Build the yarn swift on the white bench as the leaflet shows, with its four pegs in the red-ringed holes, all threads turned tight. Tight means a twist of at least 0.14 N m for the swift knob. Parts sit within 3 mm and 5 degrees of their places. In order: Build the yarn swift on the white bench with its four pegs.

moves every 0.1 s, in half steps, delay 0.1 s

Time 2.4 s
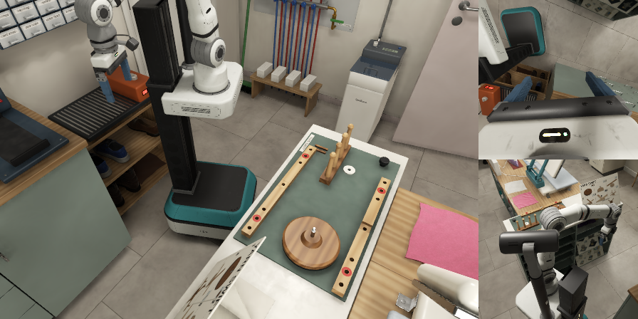C545 R406632457500600500484500401110e454548533

hold
B502500496
B507500486
B514500469
R502500499 B522499451
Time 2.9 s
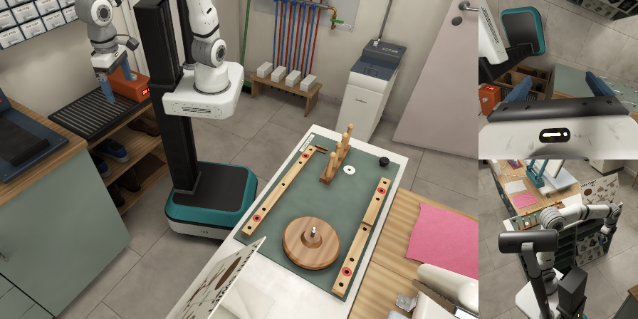C545 R406632457500600500483500402110e455548532

B528500435
B533500421
R500500500 B536500406
R498500501 B539499393
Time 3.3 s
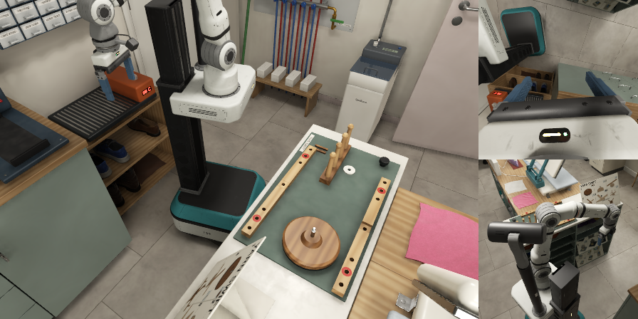C545 R406632460500600500471500404110e463548528

B538500386
R499500503500502500500 B537499382
B534499382
B531499388
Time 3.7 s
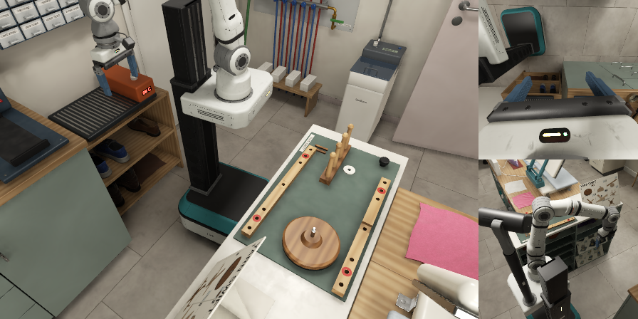C545 R405632465500600500453500412110e473548522

B525499399
B520499414
R501500497 B512500433
R499500498
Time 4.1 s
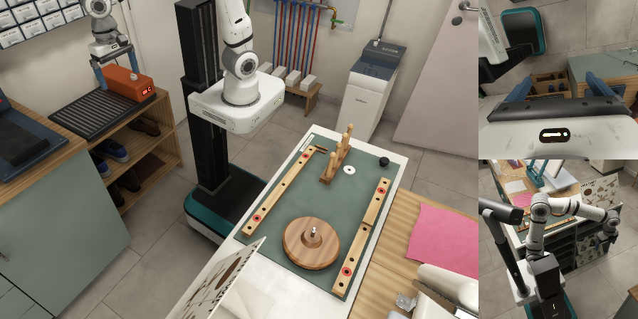C545 R402632473500600500439500421110e479548517

R498500501500498500500
R499500498
hold
hold
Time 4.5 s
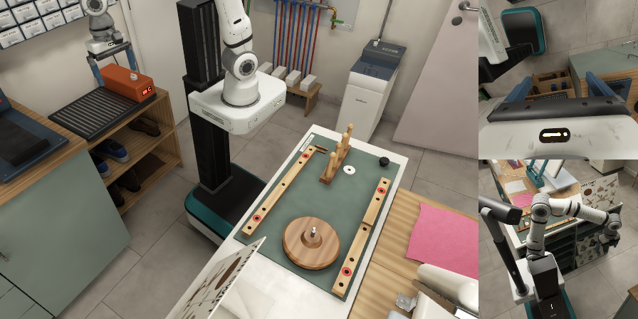C545 R399632476500600500436500423110e479548517

hold
hold
R527504492 B500500500
R556508485500502500460
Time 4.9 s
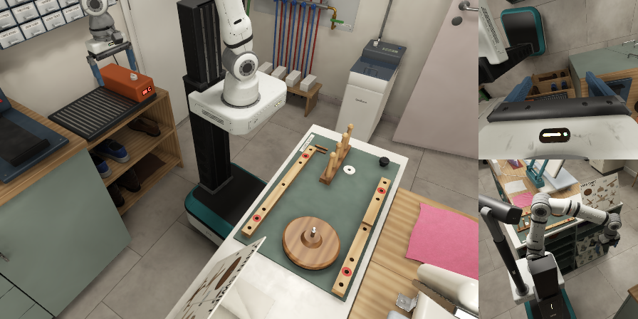C545 R399632476500600500435500424110e479548516

R586510480500502500460
R603512478500502500460
R610514479500504500460
R612514479500504500460
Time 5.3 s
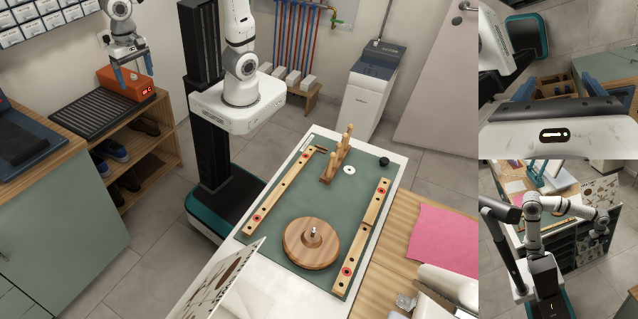C545 R417635473499600500434500425089e489546520

R611512477499504498500
R611512477499504498500
R611514477499504498500
R611514477499504498500
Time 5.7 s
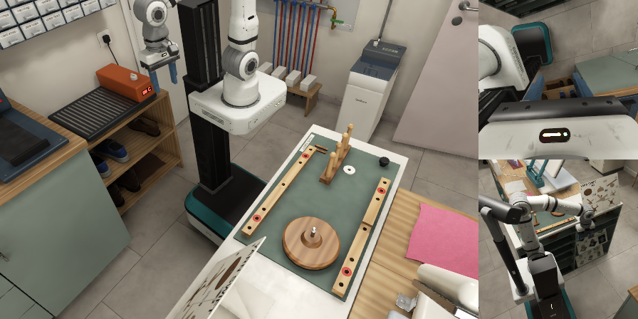C545 R441638469499600500432500427054e501546529

R611512477499506498500
R611512477499506498500
R611512477499504498500
R610514475499504498500
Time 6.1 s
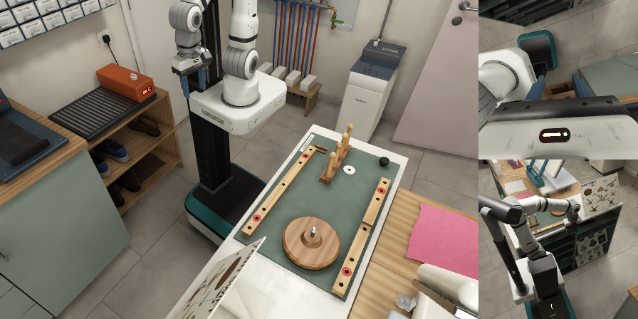C545 R464641464499600500429499429054e505547539

R610514475499506498500
R612512474499506498500
R612512474501506497500
R612512474501506497500
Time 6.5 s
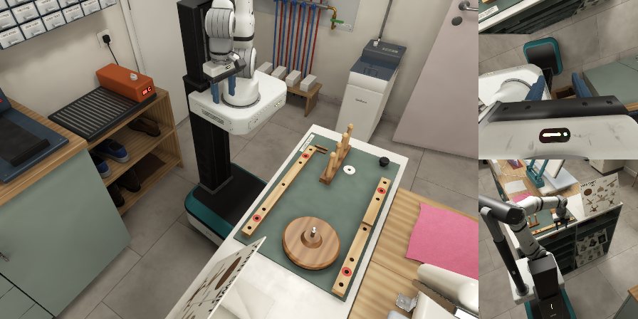C545 R487643460499600500427499432054e501547544

R611512472
R611512472499504498500
R612512474499506498500
R611512472499506498500
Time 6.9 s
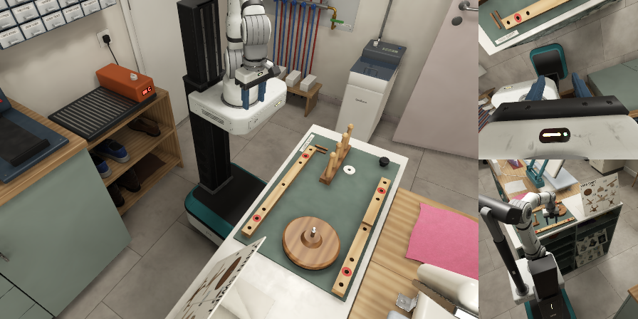C545 R514646455499600500424499435054e495546535

R611512472499506498500
R613510472
R613510472499504498500
R613512472499506498500
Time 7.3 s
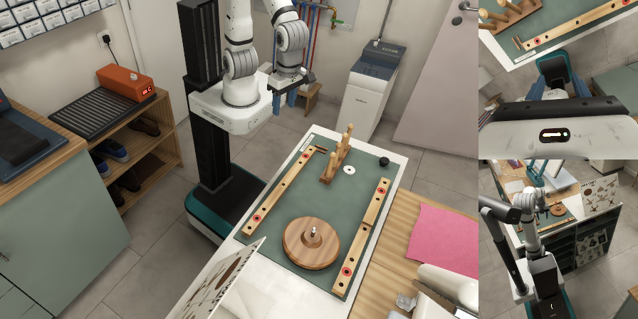C545 R534648450499600500422499437054e497545525

R611512472
R611512472501504497500
R613512472501504497500
R613512470499504498500
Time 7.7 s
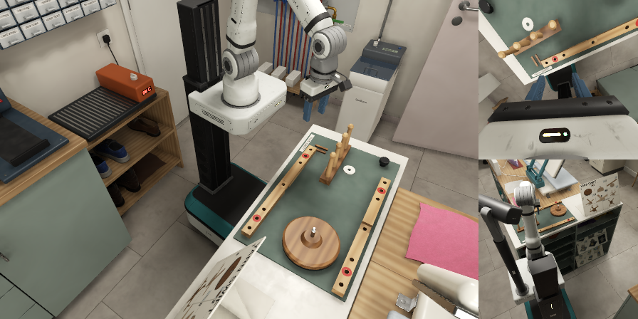C545 R560651445499600501420500441054e510548509

R613510470499504498500
R608510474499504498500
R594508477
R576508482499502498500
